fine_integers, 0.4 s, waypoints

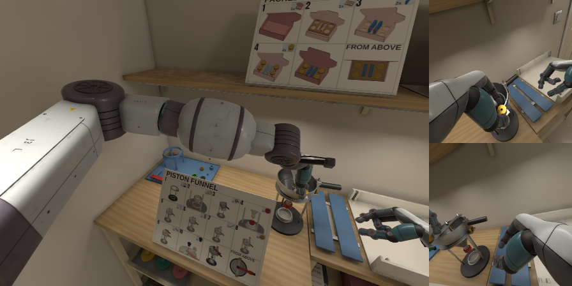R 517 -446 175, 27 71 -65, 93 -36 0, 10, tips 21 37 153, 23 80 154, 8 54 93. L 570 -247 267, -13 -23 -96, -87 49 0, 14, tips 21 -33 154, 23 -83 155, 8 -54 92. Base. Camera 138 9 696, 85 9 -52, 10 -99 0
51738,-44571,17473,-20508,-14027,-9458,995,2097,3667,15321,2320,7965,15447,812,5439,9278,56952,-24686,26701,14712,-25057,2040,1449,2137,-3348,15351,2295,-8261,15456,821,-5413,9155,0,0,0

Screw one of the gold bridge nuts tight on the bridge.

51736,-44582,17470,-20512,-14029,-9457,1007,2102,3645,15325,2296,7951,15440,803,5448,9297,56893,-24632,26683,23381,-18378,3078,1310,2192,-3359,15338,2284,-8237,15450,811,-5426,9180,5,-12,-4
